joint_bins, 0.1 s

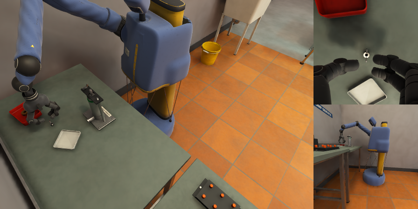R joints 127 2 -126 91 -56 37 -10, 776 110 865, -1 -1 -100, -99 -14 1, 26, tips 0 -25 158, 15 23 160, -15 23 160. Torso joints 450. Base. Camera 689 932 1697, -42 -50 -76, -79 61 4

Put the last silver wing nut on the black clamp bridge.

127 128 127 129 129 126 129 44 128 128 128 128 128 128 128 128 128 128 128 128 128
